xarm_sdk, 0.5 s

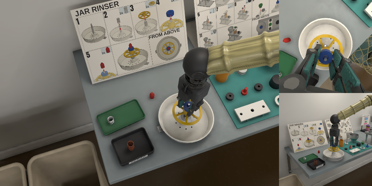R 700 0 130, 0 0 -100, -100 -9 0, 31. Camera 416 369 975, 43 -27 -86, -58 -82 -3
arm.set_servo_cartesian([700.0, 0.2, 130.1, 180.0, -0.1, -84.9])
arm.set_gripper_position(234)

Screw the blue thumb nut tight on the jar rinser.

arm.set_servo_cartesian([699.2, 0.3, 129.9, 179.9, -0.1, -81.5])
arm.set_gripper_position(318)
